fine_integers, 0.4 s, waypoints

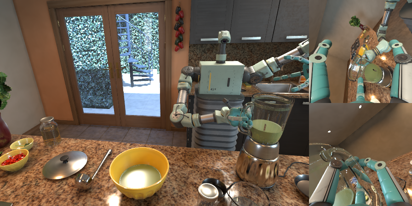R 622 19 337, 92 8 37, 37 -42 -83, 3, tips 0 -13 146, 2 2 143, -12 7 147. L 437 216 475, 7 -98 -19, -91 2 -42, 142, tips 0 82 147, 71 -41 147, -71 -41 147. Camera 1306 -231 666, -91 -17 -37, -17 98 -3
62206,1941,33729,-12011,6703,-16803,332,0,-1251,14605,237,176,14283,-1175,670,14682,43724,21604,47534,11459,-16697,14422,14210,0,8202,14656,7110,-4105,14652,-7111,-4103,14652

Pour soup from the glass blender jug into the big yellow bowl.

61954,1993,35903,-11208,7820,-16139,526,0,-1636,14745,197,147,14258,-1208,707,14682,43657,21613,47555,11460,-16714,14427,14210,0,8202,14656,7110,-4105,14652,-7112,-4103,14652
